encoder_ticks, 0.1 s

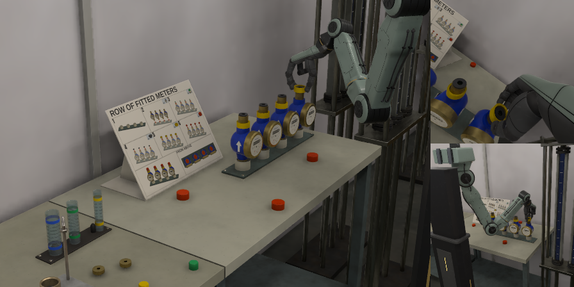R joints 40 15 117 25 -100 -27, 537 -241 208, 4 3 -100, 100 0 4, 37, tips 21 25 149, 31 81 150, 8 81 150, -14 52 68. Torso joints 736. Base. Camera -606 1950 941, 53 -76 -37, -82 -57 0
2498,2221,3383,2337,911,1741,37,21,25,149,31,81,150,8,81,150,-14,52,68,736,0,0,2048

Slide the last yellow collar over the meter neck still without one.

2490,2231,3372,2328,905,1745,22,21,37,147,30,73,148,8,79,149,-14,51,68,736,0,0,2048
